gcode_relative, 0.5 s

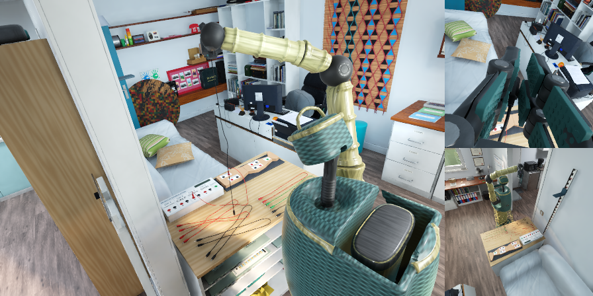R 655 -64 1802, 78 -52 -34, -56 -83 -1, 11. Base. Camera -257 654 1954, 69 -54 -48, -66 -74 -13

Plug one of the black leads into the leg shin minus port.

G91 G1 X0.0 Y0.0 Z0.0 A0.0 B0.0 C0.0 S0.0
